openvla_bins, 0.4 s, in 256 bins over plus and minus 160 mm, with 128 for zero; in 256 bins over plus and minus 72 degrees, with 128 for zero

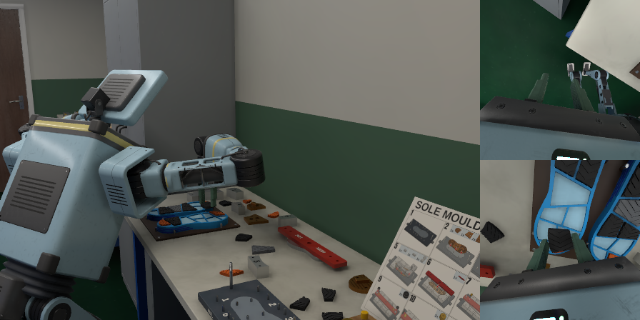R -117 152 1685, 1 98 21, -77 -13 62, 45. L -573 57 1942, 2 98 21, 66 15 -74, 44. Base. Camera 584, -1 -98 -21

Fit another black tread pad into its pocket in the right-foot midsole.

144 151 116 129 149 133 93 128 128 128 128 128 128 101 128 128 128
